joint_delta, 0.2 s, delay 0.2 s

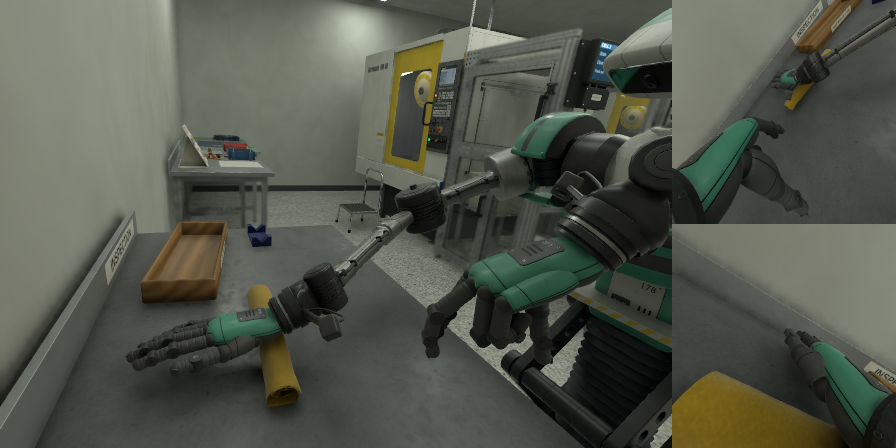R joints 68 22 -77 58 6 -33 81, 745 -104 855, 45 14 -88, 89 -7 45, 29, tips 54 104 74, 27 143 97, 4 153 102, -17 145 98, -40 123 85. L joints 94 54 -84 125 63 -69 51, 457 82 1010, 1 0 -100, -91 41 0, 96, tips 15 12 123, 23 -106 124, 7 -106 125, -10 -40 66, -21 -39 60. Torso joints 264. Base. Camera 733 306 1233, -36 -89 -30, -93 35 8

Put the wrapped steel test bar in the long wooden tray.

R531562513609576446443499t502500500i500500500m500500500r500500500l500500500 L497478500475500504501499t500500500i500500500m500500500r500500500l500500500 B500500500
